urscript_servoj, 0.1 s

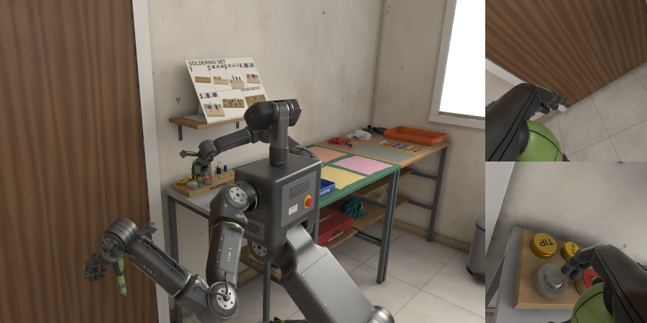R joints 107 24 -105 100 -119 88 -72, 552 -98 77, 12 0 -99, 86 -50 11, 66, tips 15 6 124, 24 87 126, 6 87 125, -10 40 66, -22 39 59. L joints -48 42 94 114 90 -98 -24, 156 569 64, 0 0 -100, -100 0 0, 96, tips 15 12 123, 21 -106 124, 4 -106 125, -13 -107 122, -28 -104 102. Torso joints 264. Base. Camera -716 1004 711, 63 -71 -31, -75 -67 0
servoj([1.8670, 0.4216, -1.8277, 1.7435, -2.0684, 1.5440, -1.2521]) # right
rq_move(79) # right
set_thumb([0.015, 0.006, 0.124]) # right
set_index([0.024, 0.087, 0.126]) # right
set_middle([0.006, 0.087, 0.125]) # right
set_ring([-0.010, 0.040, 0.066]) # right
set_little([-0.022, 0.039, 0.059]) # right
servoj([-0.8405, 0.7285, 1.6417, 1.9901, 1.5652, -1.7127, -0.4255]) # left
rq_move(0) # left
set_thumb([0.015, 0.012, 0.123]) # left
set_index([0.021, -0.106, 0.124]) # left
set_middle([0.004, -0.106, 0.125]) # left
set_ring([-0.013, -0.107, 0.122]) # left
set_little([-0.028, -0.104, 0.102]) # left
set_torso([0.264])
set_base([0.000, 0.000, 0.0000])

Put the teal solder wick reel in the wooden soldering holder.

servoj([1.8765, 0.4352, -1.8164, 1.8417, -2.0419, 1.5886, -1.2018]) # right
rq_move(78) # right
set_thumb([0.015, 0.005, 0.124]) # right
set_little([-0.021, 0.039, 0.059]) # right
set_base([0.000, 0.000, -0.0001])
